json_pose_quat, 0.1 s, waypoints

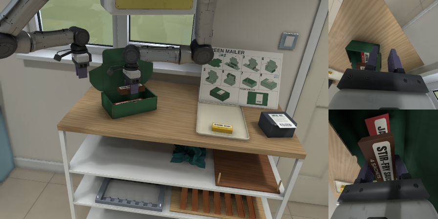R 215 1 104, 0 0 -100, 99 15 0, 52. L 256 225 183, 0 0 -100, 98 17 0, 28. Base. Camera -960 308 659, 81 -34 -48, -35 -93 6
{"right": {"position": [0.215, 0.001, 0.104], "rotation": [0.001, 0.650, 0.760, -0.002], "gripper": 0.052}, "left": {"position": [0.256, 0.225, 0.183], "rotation": [0.001, 0.643, 0.766, -0.001], "gripper": 0.028}, "base": [0.000, 0.000, 0.000]}

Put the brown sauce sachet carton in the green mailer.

{"right": {"position": [0.214, 0.008, 0.102], "rotation": [0.000, 0.650, 0.760, -0.001], "gripper": 0.049}, "left": {"rotation": [0.001, 0.638, 0.770, -0.001]}}
